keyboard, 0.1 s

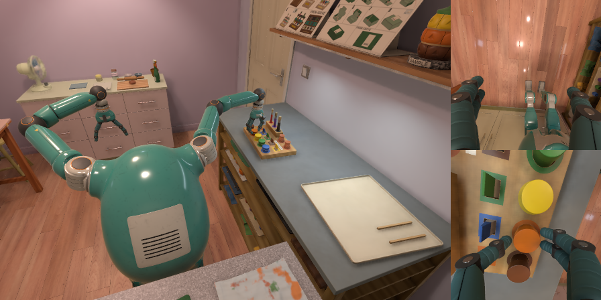R 194 735 1301, -3 100 -3, -87 -4 -49, 44, tips 0 -31 146, 12 30 147, -12 30 147. L -602 647 1073, 0 100 0, 94 0 35, 126, tips 0 75 145, 12 -74 147, -12 -74 147. Base. Camera 796, 1 56 83, 100 -1 0

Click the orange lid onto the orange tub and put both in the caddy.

R> r5
